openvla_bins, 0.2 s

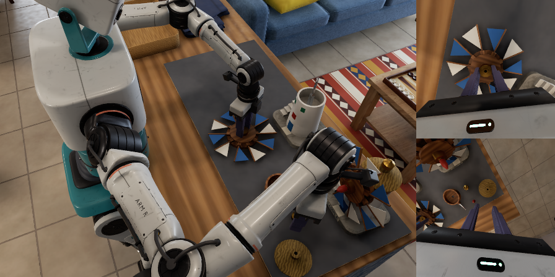R 201 176 745, 1 61 80, -30 76 -58, 38. L 122 -31 1152, 0 61 79, 59 -64 49, 34. Base. Camera 1770, -1 -61 -79

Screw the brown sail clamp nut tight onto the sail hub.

128 128 128 128 128 128 76 128 128 128 128 128 128 113 128 128 128
